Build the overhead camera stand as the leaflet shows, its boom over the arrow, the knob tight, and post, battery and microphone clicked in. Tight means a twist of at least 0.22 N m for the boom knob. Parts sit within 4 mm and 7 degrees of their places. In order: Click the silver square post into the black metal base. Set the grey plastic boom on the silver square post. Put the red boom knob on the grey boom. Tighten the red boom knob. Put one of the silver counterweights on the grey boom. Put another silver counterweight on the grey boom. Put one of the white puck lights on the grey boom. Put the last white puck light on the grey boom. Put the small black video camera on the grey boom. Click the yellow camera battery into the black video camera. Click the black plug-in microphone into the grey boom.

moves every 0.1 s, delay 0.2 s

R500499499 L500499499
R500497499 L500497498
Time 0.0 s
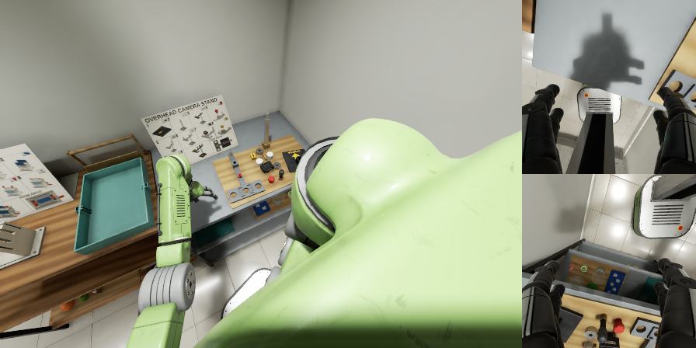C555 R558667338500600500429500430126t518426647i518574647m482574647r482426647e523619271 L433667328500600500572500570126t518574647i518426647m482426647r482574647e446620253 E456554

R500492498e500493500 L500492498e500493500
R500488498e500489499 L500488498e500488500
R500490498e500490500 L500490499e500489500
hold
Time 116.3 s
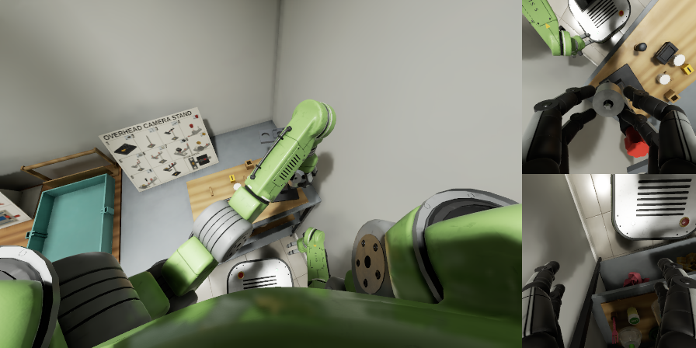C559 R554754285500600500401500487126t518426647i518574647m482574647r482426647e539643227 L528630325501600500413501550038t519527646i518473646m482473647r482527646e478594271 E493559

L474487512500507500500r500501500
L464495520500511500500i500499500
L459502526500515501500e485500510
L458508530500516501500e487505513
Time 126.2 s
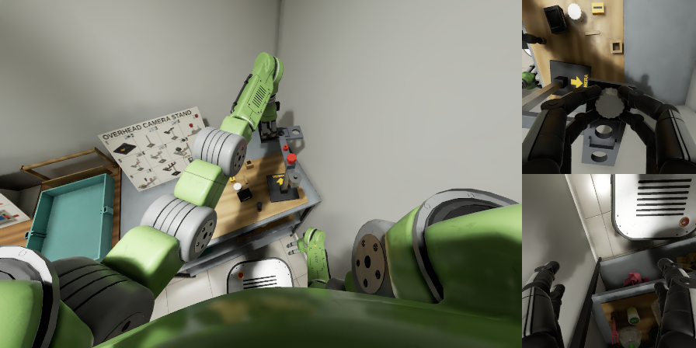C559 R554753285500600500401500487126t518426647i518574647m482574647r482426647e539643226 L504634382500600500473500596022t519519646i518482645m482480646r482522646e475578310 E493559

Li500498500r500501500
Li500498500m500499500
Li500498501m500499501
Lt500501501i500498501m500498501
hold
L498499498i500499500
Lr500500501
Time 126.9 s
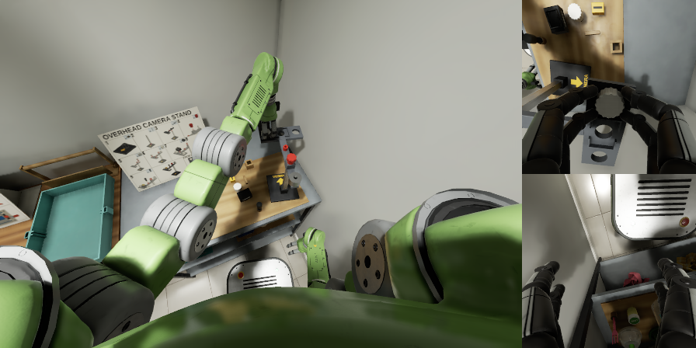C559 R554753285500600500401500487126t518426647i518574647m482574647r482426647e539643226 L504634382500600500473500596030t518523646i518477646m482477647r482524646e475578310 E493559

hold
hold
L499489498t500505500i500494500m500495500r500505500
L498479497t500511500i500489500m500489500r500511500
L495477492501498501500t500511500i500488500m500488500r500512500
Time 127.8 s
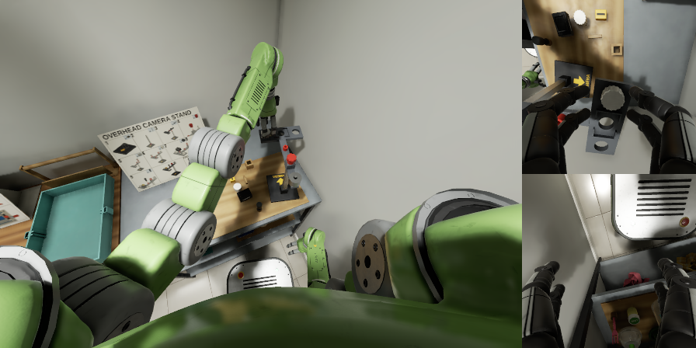C559 R554753285500600500401500487126t518426647i518574647m482574647r482426647e539643226 L502626379500600502469498595054t518535647i518465646m482465647r482535647e474577307 E493559

L475519467507469501500
L476524469508468500500
L477526471508468499500
L478528473508468498500
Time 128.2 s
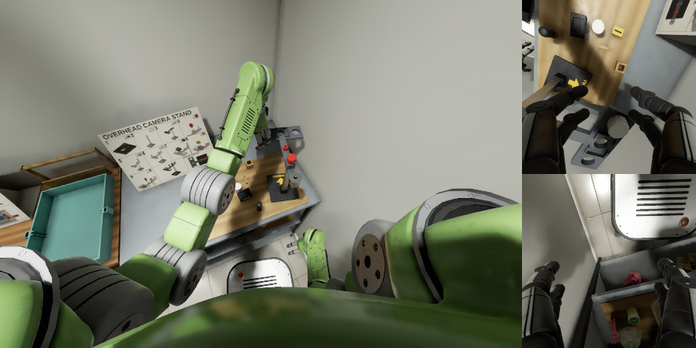C559 R554753285500600500401500487126t518426647i518574647m482574647r482426647e539643226 L492631366497599511436489576055t518536647i518464647m482464647r482536647e468593291 E493559

L479531474509468498500
L481533475510469497500
L482534476510469496500
L484535477510470494500
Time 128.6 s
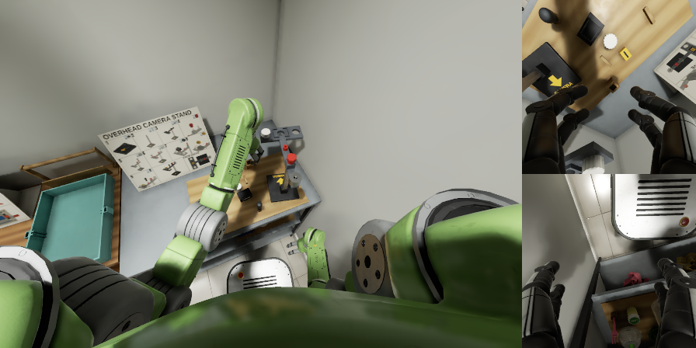C559 R554753285500600500401500487126t518426647i518574647m482574647r482426647e539643226 L483642355492597522408484537055t518536647i518464647m482464647r482536647e462612275 E493559

L486537479511470493500
L487539480511472493500
L489540481510475493500
L492534485507482495500
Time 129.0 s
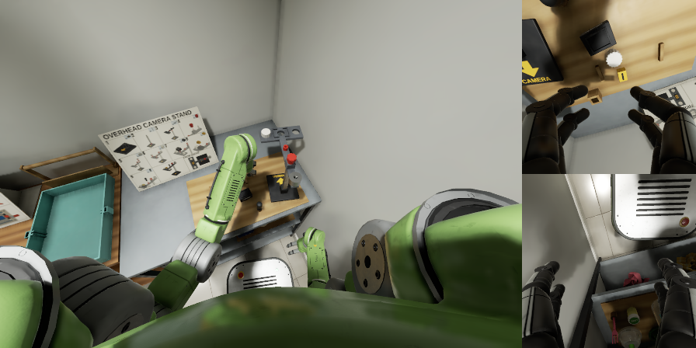C559 R554753285500600500401500487126t518426647i518574647m482574647r482426647e540643227 L477655348489594532401489497055t518536647i518464647m482464647r482536647e456627260 E493559

L494525489504491498500
L496514493502497499500
hold
hold
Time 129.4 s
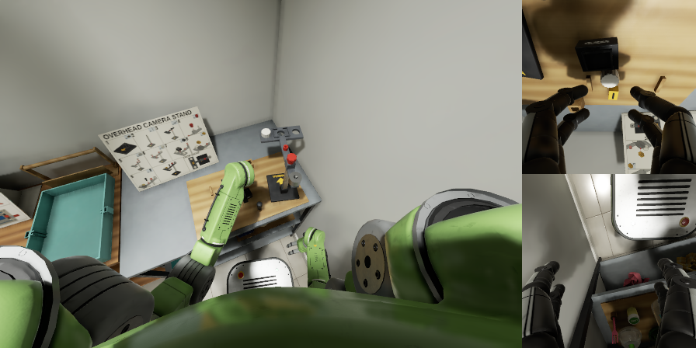C559 R554753285500600500401500487126t518426647i518574647m482574647r482426647e540643227 L472672341485591539406499465055t518536647i518464647m482464647r482536647e452636248 E493559

L500500500
L499501501t500497500i500502500m500503500r500497500
L496506509i500503500
L493513518500499500500t500492498i500511498m500511498r500489498
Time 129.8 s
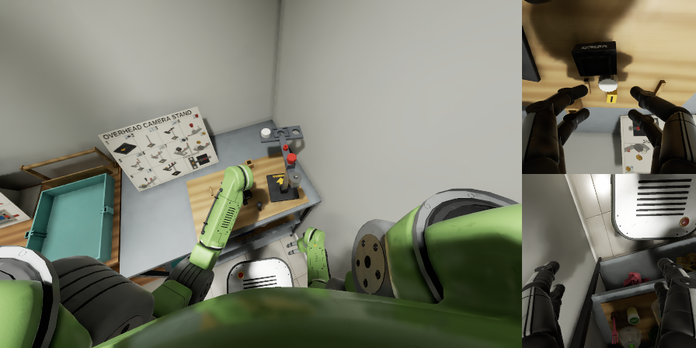C559 R554753285500600500401500487126t518426647i518574647m482574647r482426647e540643227 L472673340485591540407500464055t518536647i518464647m482464647r482536647e451636247 E493559

L493520521t500498500i500503500m500502500r500497500
L494524517t500494499i500508499m500508499r500492499
L496524509t500502501i500497501m500497501r500502501
L498521502
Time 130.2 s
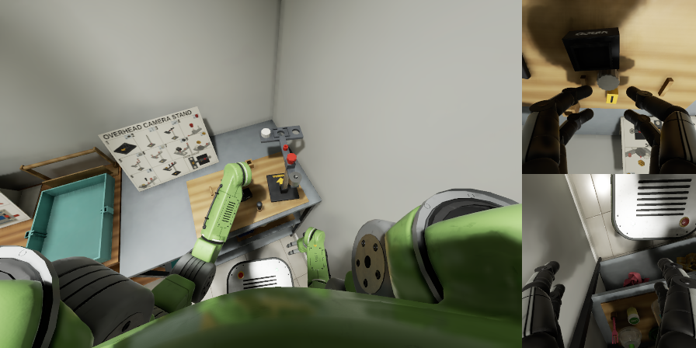C559 R554753285500600500401500487126t518426647i518574647m482574647r482426647e540643227 L470678347485591539407500463043t518530646i518471646m482471646r482529646e452637252 E493559

L500512499i500496501
Lm500498500r500502500
L500500498
hold
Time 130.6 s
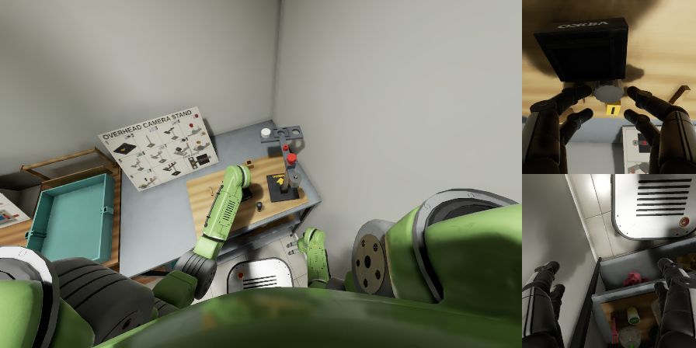C559 R554753285500600500401500487126t518426647i518574647m482574647r482426647e540643226 L469687349485591539407500463046t518531647i518469647m482469647r482530647e452638252 E493559

hold
hold
L500499500
L501500500
hold
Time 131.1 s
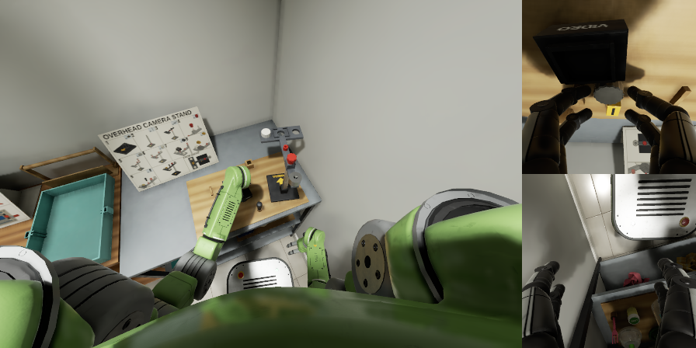C559 R554753285500600500401500487126t518426647i518574647m482574647r482426647e540643226 L469687349485591539407500464047t518531647i518468647m482468647r482531647e452638252 E493559

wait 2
Lt500494500i500505500m500505500r500495500
Lt500489500i500511500m500511500r500489500
Lt500487500i500512500m500512500r500488500
Lt500500499m500512500r500487500
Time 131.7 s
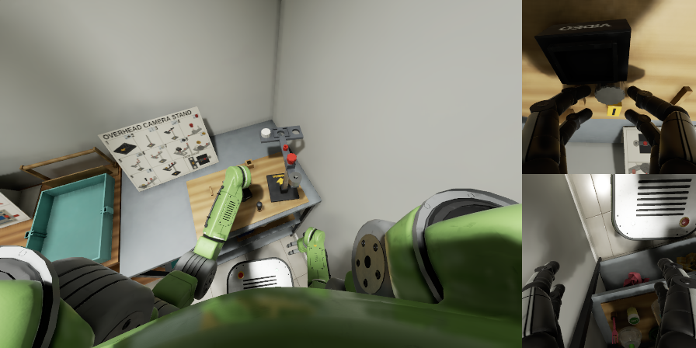C559 R554753285500600500401500487126t518426647i518574647m482574647r482426647e540643226 L469687349485591539407500464045t518530647i518469647m482469647r482531647e452638252 E493559

Lt500493498i500509497m500508498r500492498
Lt500478491i500530488m500524489r500476489
Lt500463483i500544475m500537476r500463476
Lt500460478i500551467m500538472r500462472
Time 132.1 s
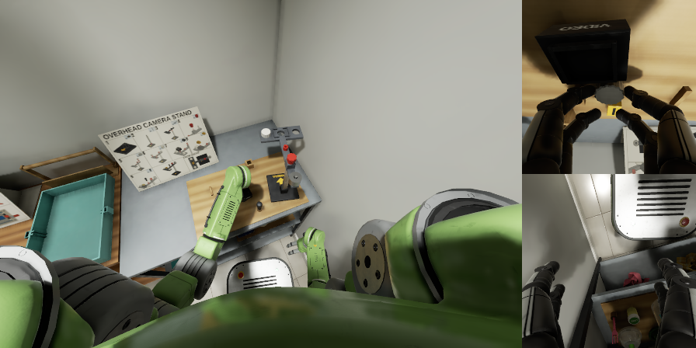C559 R554753285500600500401500487126t518426647i518574647m482574647r482426647e540643227 L469687349485591539407500464035t518526647i518475648m482483646r482517647e453638252 E493559

Lt500460478i500553466m500531478r500469478
hold
hold
L501486500
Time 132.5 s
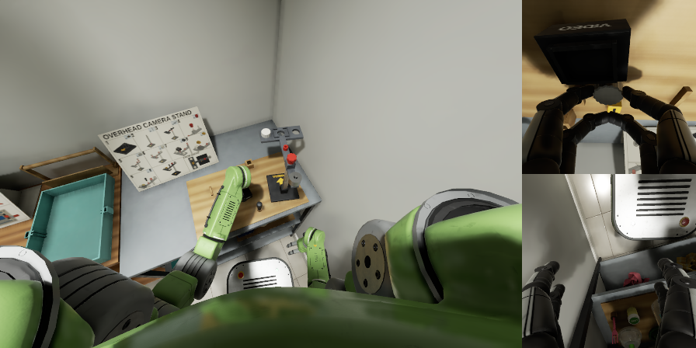C559 R554753285500600500401500487126t518426647i518574647m482574647r482426647e540643226 L469687349485591539407500464032t518523646i518475647m482495640r482504640e453638252 E493559

L503472501499502500500
L508460504499506500500
L514453507498510500500
L520450510498513500500
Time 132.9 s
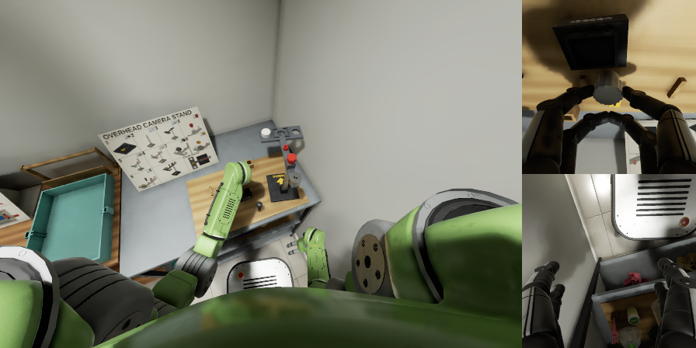C559 R554753285500600500401500487126t518426647i518574647m482574647r482426647e540643226 L470680350486591539406500466032t518523646i518475647m482495640r482504640e453637253 E493559

L524452512498516500500
L527454513498518500500
L528456513498519500500
L530457514498519499500
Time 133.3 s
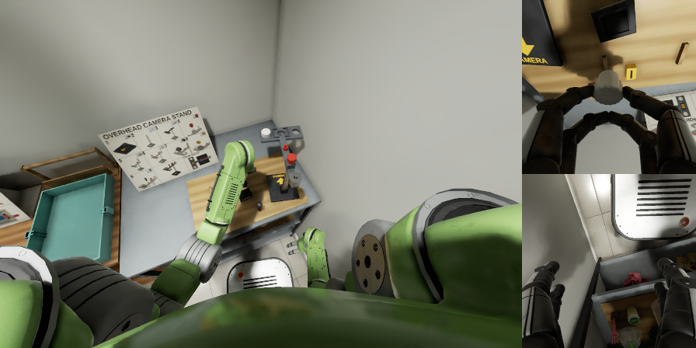C559 R554753285500600500401500487126t518426647i518574647m482574647r482426647e540643226 L479659354494592539401499486032t518523646i518475647m482495640r482504640e456631262 E493559

L531459516499518499500
L533460517500518499500
L535463517500519499500
L537465518501519499500e516471527
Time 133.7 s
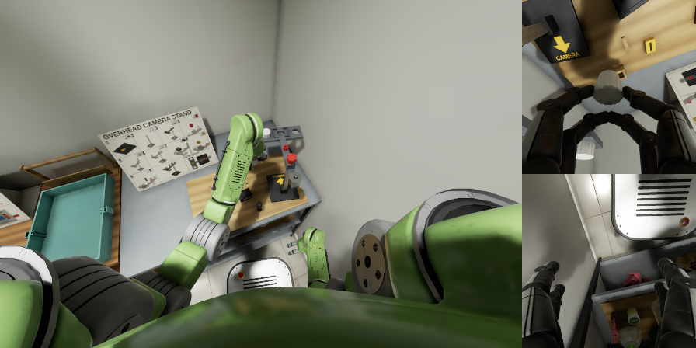C559 R554753285500600500401500487126t518426647i518574647m482574647r482426647e540643226 L491644360503593538401500510032t518523646i518475647m482495640r482504640e462621273 E493559

L539468520501518499500e517471527
L540473522502518499500e517472527
L541477523503518498500e518474526
L541483526503516498500e518474526
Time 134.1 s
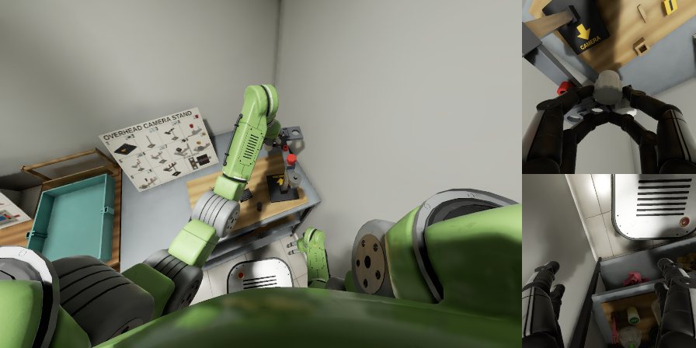C559 R554754285500600500401500487126t518426647i518574647m482574647r482426647e540643227 L509629369515593535408500540032t518523646i518475647m482495640r482504640e470610285 E493559

L542490528503513498500e520473525
L540499529503508499500
L537506529502504499500
L528510523
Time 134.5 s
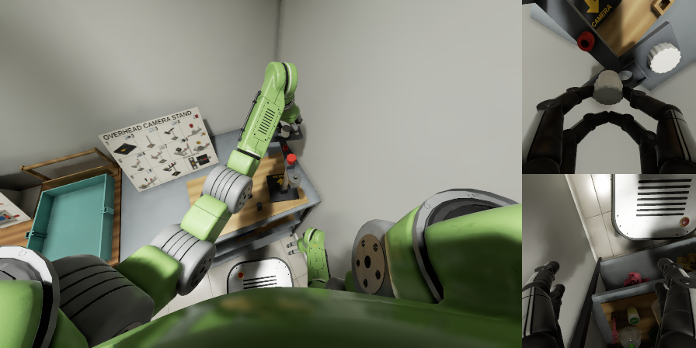C559 R554754285500600500401500487126t518426647i518574647m482574647r482426647e539643226 L528623381524591533419500559032t518523646i518475647m482495640r482504640e478597296 E493559

L518509515
L508506507
hold
hold
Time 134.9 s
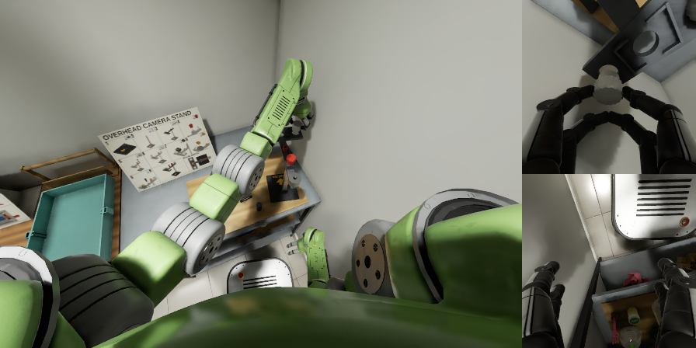C559 R553754285500600500401500487126t518426647i518574647m482574647r482426647e539643226 L539626390524591533421500561032t518523646i518475647m482495640r482504640e485587303 E493559

hold
hold
hold
L499500499501500499500
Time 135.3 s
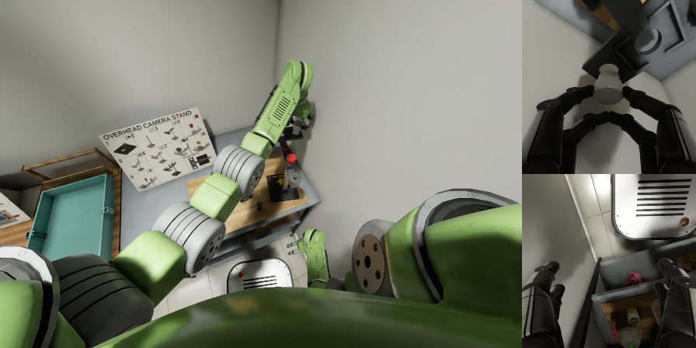C559 R554754285500600500401500487126t518426647i518574647m482574647r482426647e539643226 L539627390525591533420500560032t518523646i518475647m482495640r482504640e486587304 E493559

L498500498501500498500
L497501497501500498500
L497502497501500498500
L497503498
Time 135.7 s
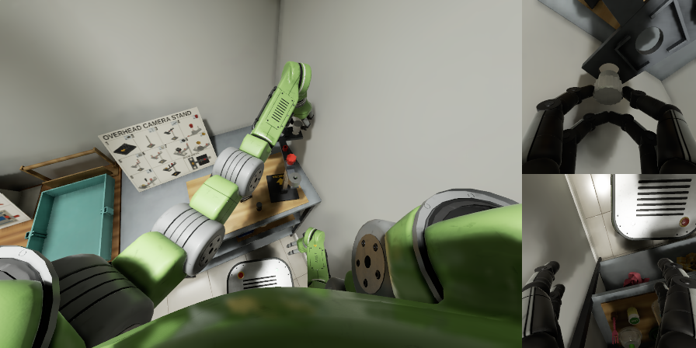C559 R554754285500600500401500487126t518426647i518574647m482574647r482426647e539643226 L539627390526590534420500560032t518523646i518475647m482495640r482504640e485588303 E493559

L498504498500500499500
L499504499
L500505499
L499505499
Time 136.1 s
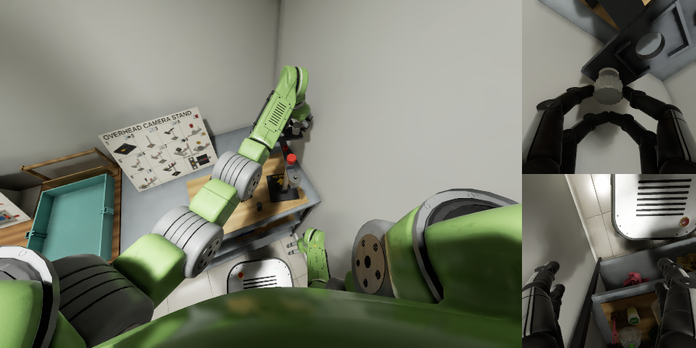C559 R554754285500600500401500487126t518426647i518574647m482574647r482426647e539643226 L538629390528589535420502560032t518523646i518475647m482495640r482504640e484591303 E493559

L499506498
L499508499
L500508500
L500505499
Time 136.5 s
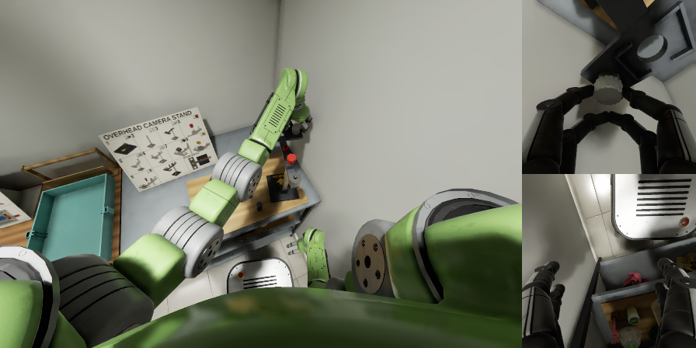C559 R554754285500600500401500487126t518426647i518574647m482574647r482426647e539643227 L539631390528590535420502560032t518522646i518475647m482495640r482504640e484592303 E493559

L499504498
L499503498
Lt501462479i499553465
hold
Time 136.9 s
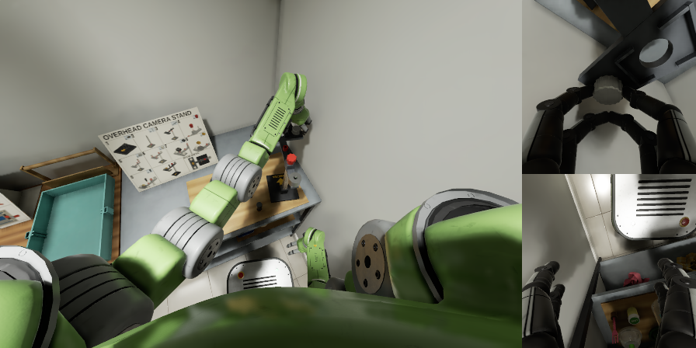C559 R554754285500600500401500487126t518426647i518574647m482574647r482426647e539643226 L539633390528590535420502560032t518522646i518475647m482495640r482504640e484593302 E493559

hold
L499501499t500479492i500531487m500517490r500483490
L499500498t499500500i500501500m500501500r500499500
Lt499501500i500499500m500499500r500501500
L499500499t499501500i500499500m500499500r500501500
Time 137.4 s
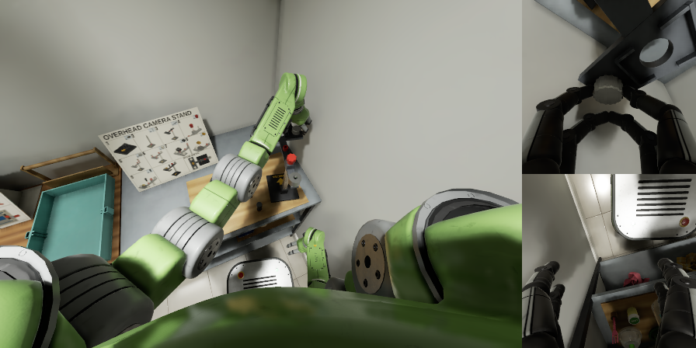C559 R554754285500600500401500487126t518426647i518574647m482574647r482426647e539643227 L539633390528589535420501560032t519523646i518475647m482495640r482505640e484593302 E493559

Lt500501500i500499500m500499500r500501500
Lt500502500i500499500m500498500r500502500
Lt500508500i500494500m500485503r500515503
Lt500509500i500493499m500482504r500519504
Lt500506500i500493499m500482504r500518504
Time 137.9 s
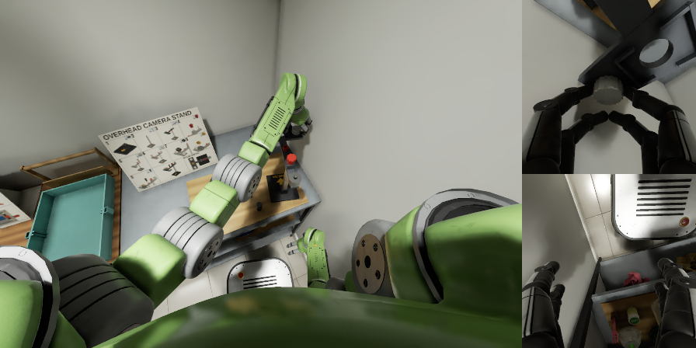C559 R554754285500600500401500487126t518426647i518574647m482574647r482426647e539643226 L539633390528590535420502560039t518526647i518472647m482491641r482508642e484593302 E493559

Lm500489503r500511503
Li500502500m500494501r500506501
Li500504500m500497501
Li500505500m500498500r500502500
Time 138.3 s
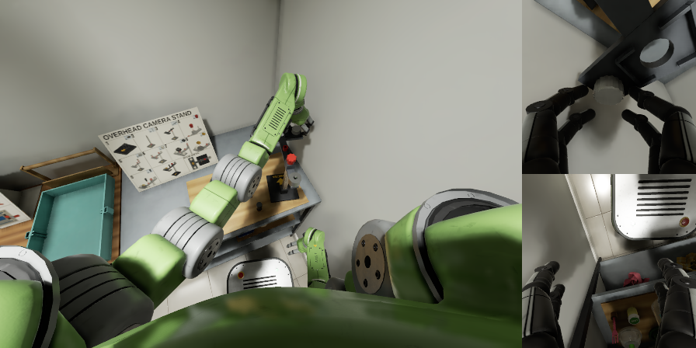C559 R554754285500600500401500487126t518426647i518574647m482574647r482426647e539643226 L539634390528590535420502560053t518533647i518465646m482472646r482528646e484593302 E493559

hold
L499499498t501500500m500499500
hold
L498499498
Lr500501500
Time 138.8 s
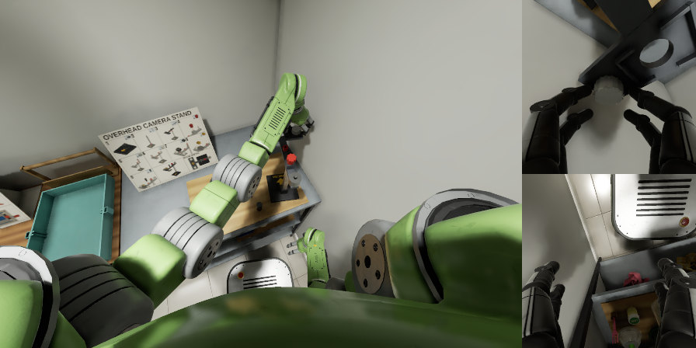C559 R554754285500600500401500487126t518426647i518574647m482574647r482426647e539643226 L539633390528590535420502560048t519534647i518469646m482470646r482530646e484593302 E493559

Lt500499500
hold
L499494499t500508500i500493500m500492500r500507500
L499484498t500510500i500492500r500508500
L494477493t500508500m500493500
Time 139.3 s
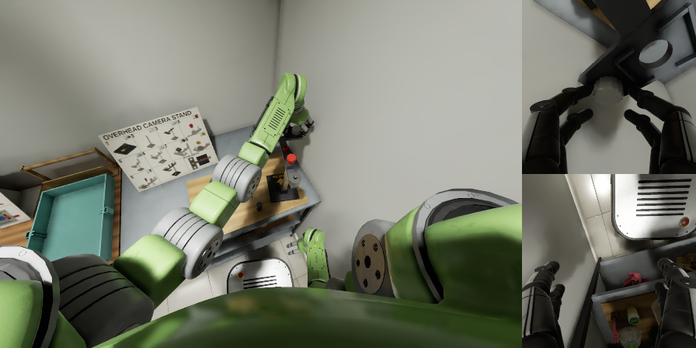C559 R554754285500600500401500487126t518426647i518574647m482574647r482426647e539643226 L538633390528590535420502560047t519533647i518469646m482470646r482531646e483594302 E493559

L484479485500501501500t499500500
L473485476499503502500
L465492468498505503500t500497500
L460499464497506504500
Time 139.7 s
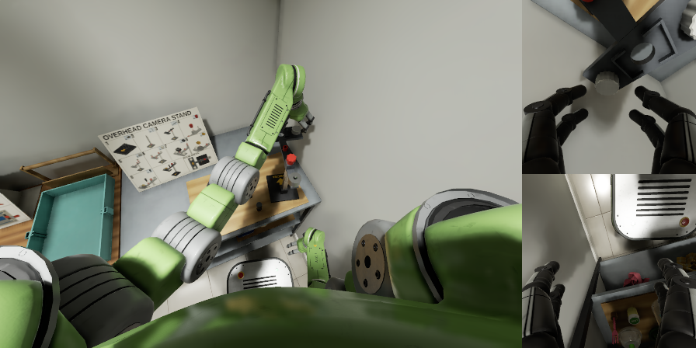C559 R553754285500600500401500487126t518426647i518574647m482574647r482426647e539643226 L534625386528590535421501561063t518541647i518462646m482462646r482538646e482594301 E493559

L459505463497507504500
L460511464497508505500
L461517466496508505500
L462521467496508505500
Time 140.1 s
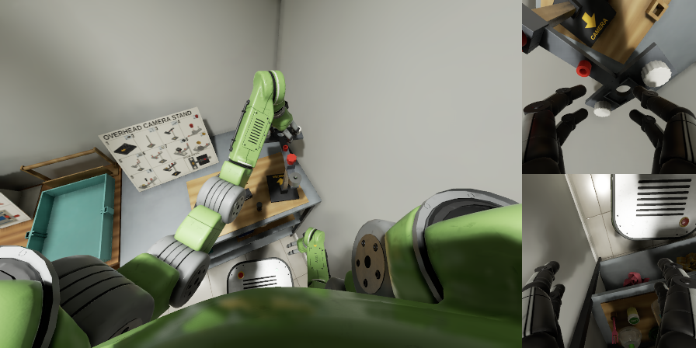C559 R554754285500600500401500487126t518426647i518574647m482574647r482426647e540643226 L518626371527592530427499568061t519539647i518462646m482462646r482538646e474603292 E493559

L463525468496508505500
L464528468496508505500
L466531469496508504500
L468535471496508504500
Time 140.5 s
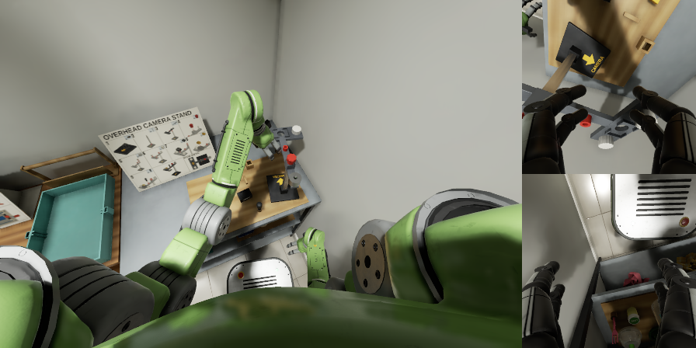C559 R554754285500600500401500487126t518426647i518574647m482574647r482426647e539643227 L504633359524594524434497575061t519539647i518462646m482462646r482538646e464612281 E493559

L470537472496509504500
L471539473496509504500
L473540474496508504500
L474541475497507503500
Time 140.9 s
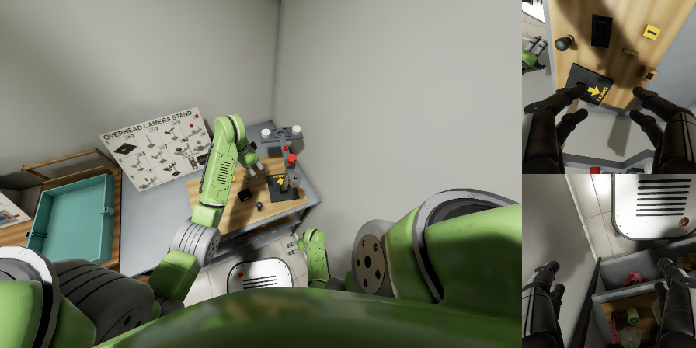C559 R554754285500600500401500487126t518426647i518574647m482574647r482426647e540643227 L489650346521596516445498584061t519539647i518462646m482462646r482538646e457619269 E493559

L476540476498506503500e490512474
L480536478498504502500e492510475
L485527483e494508481
L490518489
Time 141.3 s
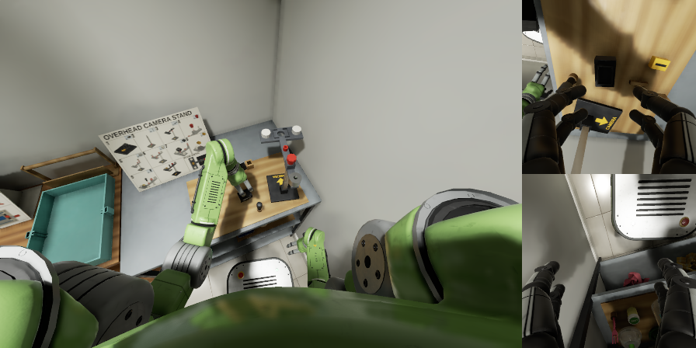C559 R554754285500600500401500487126t518426647i518574647m482574647r482426647e540643227 L478667336518598510454499589061t519539647i518462646m482462646r482538646e452626258 E493559

L496508495
hold
hold
hold
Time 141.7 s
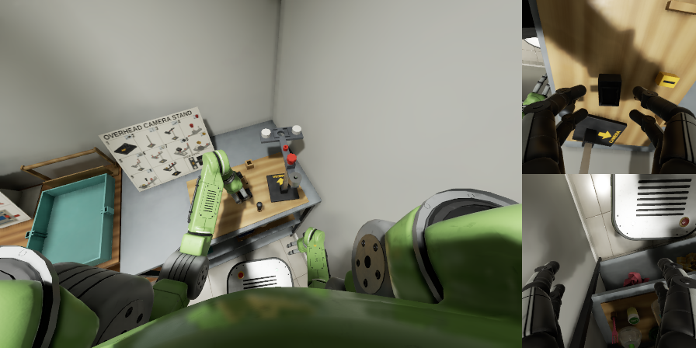C559 R554753285500600500401500487126t518426647i518574647m482574647r482426647e540643227 L475673332518598510454500589061t519539647i518462646m482462646r482538646e450628252 E493559

hold
hold
hold
L500500500
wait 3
L505507502t500495500i500504500m500504500r500496500
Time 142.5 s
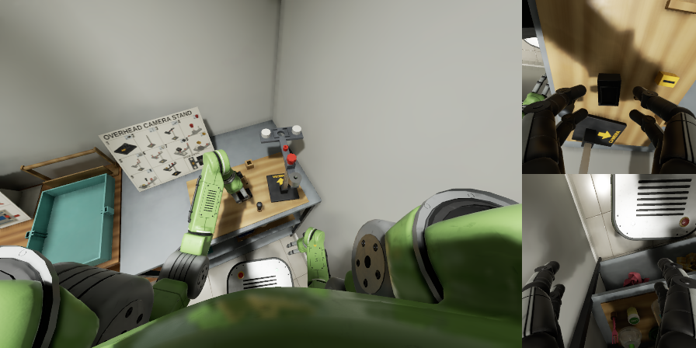C559 R554754285500600500401500487126t518426647i518574647m482574647r482426647e540643227 L475674333518598510454500589061t519539647i518462646m482462646r482538646e450628252 E493559

L510516504t500491498i500513498m500513498r500487498
L510523504t500498500i500502500m500502500r500498500
L507525503t500494499i500508499m500508499r500492499
L503522502t500502501i500497501m500496501r500503501
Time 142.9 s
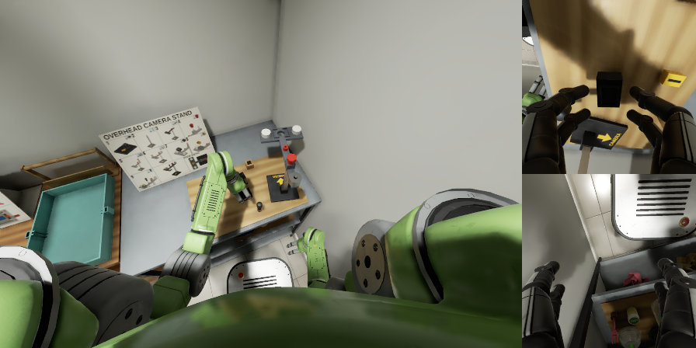C559 R554754285500600500401500487126t518426647i518574647m482574647r482426647e540643227 L478678334518598509455500589048t519533646i518469646m482469646r482531646e451629254 E493559

L501517500
L500508498m500496501r500504501
L500502498t500501500
hold
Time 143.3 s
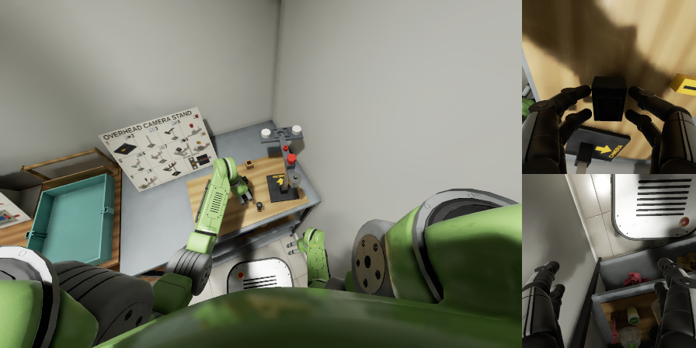C559 R554754285500600500401500487126t518426647i518574647m482574647r482426647e540643227 L479687335518598509454500589050t519534647i518468646m482467646r482532646e451632254 E493559

L500500499500501500500
hold
hold
Lt500497500i500503500m500503500r500497500
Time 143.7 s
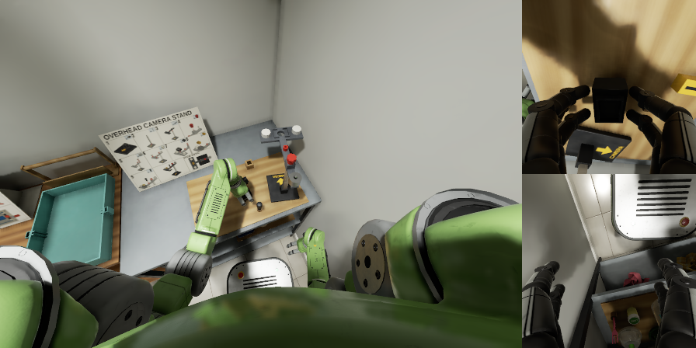C559 R554754285500600500401500487126t518426647i518574647m482574647r482426647e540643227 L479687335518598510455500589051t519534646i518467646m482466647r482533647e451632254 E493559

Lt500492500i500505500m500508500r500495500
Lt500490500m500506500r500495500
Lt500495500i500505500m500505500r500495500
Lt500501500i500505500m500505500r500495500
Lt500501500i500499500m500501500r500495500
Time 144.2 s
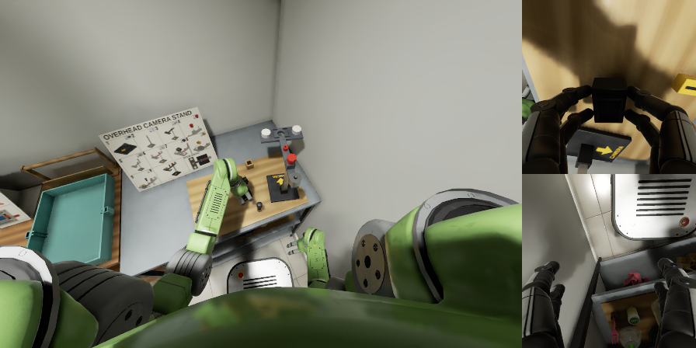C559 R554754285500600500401500487126t518426647i518574647m482574647r482426647e540643227 L479687335518598509455500589041t519527647i518470646m482471647r482530647e451632254 E493559

Lt500490497i500511497m500511497r500489497
Lt500481494i500523492m500524491r500476491
Lt500475491i500534487m500534486r500467486
Li500533487m500533486
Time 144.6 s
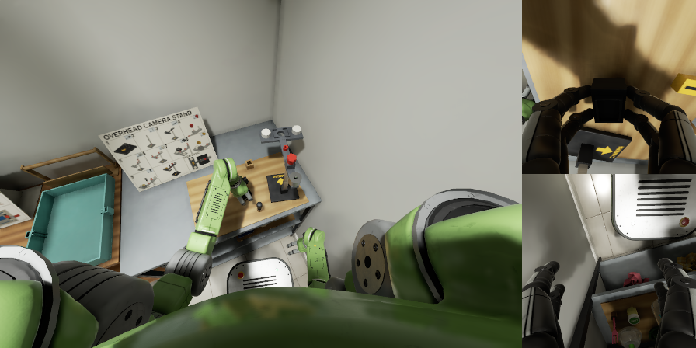C559 R554754285500600500401500487126t518426647i518574647m482574647r482426647e540643227 L479687335518598509455500589039t519527646i518472646m482473647r482527647e451632254 E493559

hold
hold
L500487500
L502474502
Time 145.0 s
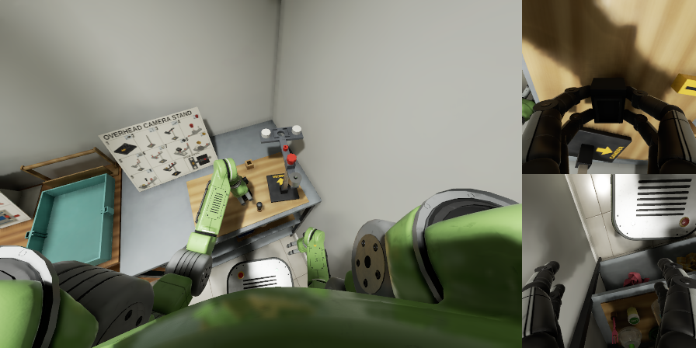C559 R554754285500600500401500487126t518426647i518574647m482574647r482426647e540643227 L479687335518598509455500589036t519525646i518473646m482474646r482526646e451632254 E493559

L506462508
L512456512
L516453517
L518454520
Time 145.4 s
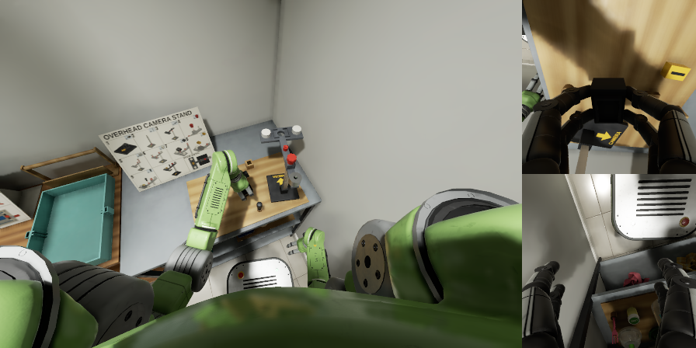C559 R554754285500600500401500487126t518426647i518574647m482574647r482426647e540643227 L481676337518598510455500589036t519525646i518473646m482474646r482526646e452630256 E493559

L519455521
L520456521500502500500
L521457522500505500500
L521459523500507500500
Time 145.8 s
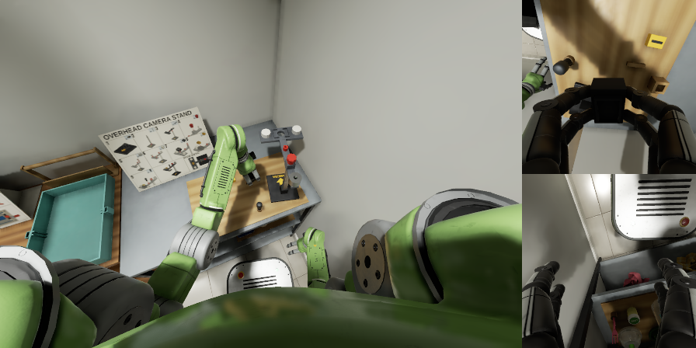C559 R554754285500600500401500487126t518426647i518574647m482574647r482426647e540643227 L489656345518598509455500590036t519525646i518473646m482474646r482526646e456621268 E493559

L522459524500508500500
L523461525500509500500
L524463527501509499500
L526465529501509499500
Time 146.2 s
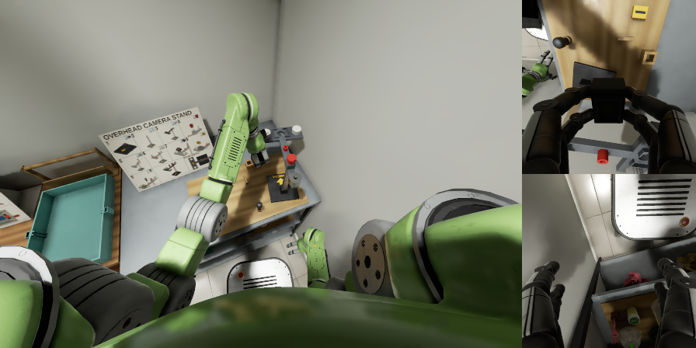C559 R554754285500600500401500487126t518426647i518574647m482574647r482426647e540643227 L498639356519598507465500594036t519525646i518473646m482474646r482526646e462608282 E493559

L527469532501509499500
L527475535501508499500
L527486536501508499500
L525496537501507499500
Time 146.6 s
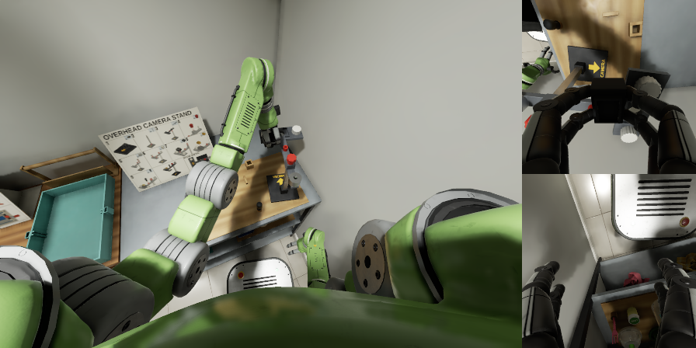C559 R554754285500600500401500487126t518426647i518574647m482574647r482426647e540643226 L510626369520598504478501598036t519525646i518473646m482474646r482526646e470592297 E493559

L519503530502504499500
L512506520
L505505509502500499500
hold
